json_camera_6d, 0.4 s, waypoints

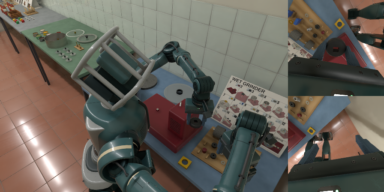R 289 232 645, 3 76 65, 30 61 -73, 110. L 231 116 864, 3 76 65, -99 -7 13, 54. Base. Camera 952, -4 -76 -65
{"right": {"position": [0.289, 0.232, 0.645], "rotation": [0.952, -0.220, 0.212, 0.304, 0.610, -0.732], "gripper": 0.110}, "left": {"position": [0.231, 0.116, 0.864], "rotation": [-0.141, 0.647, -0.749, -0.989, -0.068, 0.128], "gripper": 0.054}, "base": [0.000, 0.000, 0.000]}

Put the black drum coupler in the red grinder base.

{"right": {"position": [0.289, 0.231, 0.646], "rotation": [0.952, -0.220, 0.213, 0.304, 0.609, -0.733], "gripper": 0.110}, "left": {"position": [0.231, 0.116, 0.865], "rotation": [-0.141, 0.646, -0.750, -0.989, -0.067, 0.128], "gripper": 0.044}, "base": [-0.001, 0.007, 0.138]}
